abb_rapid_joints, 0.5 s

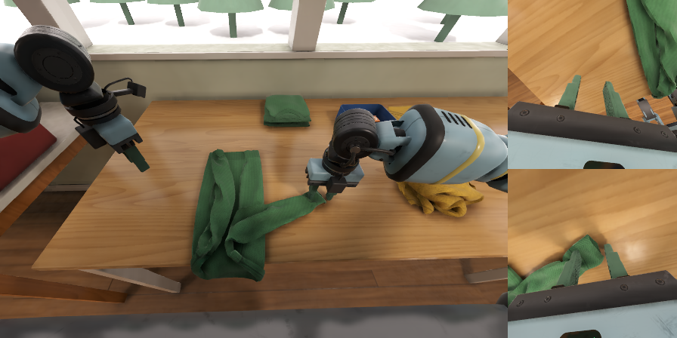R joints 116 46 -88 116 -95 90 -106, 461 -191 21, -1 0 -100, -8 -100 0, 40. L joints 131 53 -87 108 98 -98 16, 494 264 134, 0 0 -100, -64 -77 0, 39. Torso joints 327. Base. Head -1 50. Camera 217 -2 424, 65 -2 -76, -2 -100 0
T_ROB_R: MoveAbsJ [116.2,45.8,-88.1,115.9,-94.7,89.8,-105.5], vmax, fine, tool0;
T_ROB_R: g_MoveTo 39.6;
T_ROB_L: MoveAbsJ [131.1,53.0,-86.8,108.1,98.4,-97.8,16.4], vmax, fine, tool0;
T_ROB_L: g_MoveTo 38.6;
Set_torso [327.4];
Set_base [0.0,0.0,0.0];
Set_head [-1.4,49.6];

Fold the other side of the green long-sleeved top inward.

T_ROB_R: MoveAbsJ [115.6,45.7,-88.4,115.8,-95.4,89.3,-105.6], vmax, fine, tool0;
Set_base [0.1,-0.1,0.0];
